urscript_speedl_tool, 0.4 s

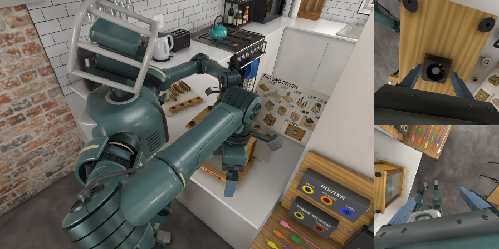R 102 461 355, 0 100 0, -10 0 -100, 110. L 163 628 757, 0 100 0, 60 0 80, 72. Base. Camera 899, 0 65 76, 100 0 0

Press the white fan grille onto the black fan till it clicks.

speedl(in_tool([0.000, 0.000, 0.000, 0.00, 0.00, 0.00]), a=5) # right
rq_move(0) # right
speedl(in_tool([0.008, 0.187, -0.032, 0.03, 0.00, -0.03]), a=5) # left
rq_move(89) # left
set_base([0.000, 0.000, 0.000])
